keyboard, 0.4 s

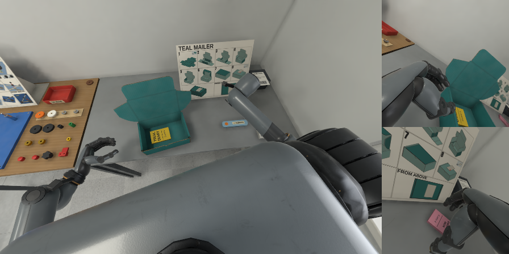R 262 558 468, 1 100 0, 52 -1 86, 84, tips 17 -3 123, 28 97 125, 6 97 125, -17 97 121. L -322 503 166, 83 28 48, 50 -1 -87, 36, tips 17 -21 123, 26 -73 125, 6 -73 125, -15 -73 121. Base. Head -20 63. Camera 1458, 0 89 45, 100 0 0

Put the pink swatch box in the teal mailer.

R> d40 f5 w23 e5 x1
